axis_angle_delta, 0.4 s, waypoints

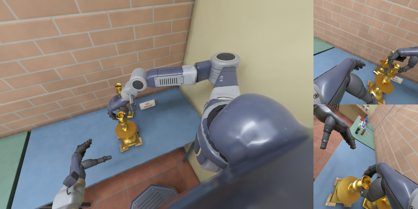R 468 -117 257, 0 0 -100, 54 84 0, 27, tips 13 25 124, 24 68 125, 6 67 124, -10 40 59, -21 39 54. L 386 33 241, 31 -78 -55, -94 -33 -6, 96, tips 15 12 123, 21 -106 124, 4 -106 125, -13 -107 122, -28 -104 102. Base. Camera 93 -49 759, 50 -39 -77, -61 -79 0

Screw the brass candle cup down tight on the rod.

right position: -0.1 0.2 -0.1; rotation: 0.00 0.01 -1.00 31.2; gripper: 1.2; thumb: 0.4 1.7 -0.4; index: -0.1 -0.6 -0.1; middle: 0.0 -0.5 -0.1; ring: 0.0 0.1 -0.3; little: 0.0 0.0 -0.2
left position: 0.0 0.0 0.0; rotation: -0.91 -0.38 0.18 0.1
base: 0.0 0.0 0.0
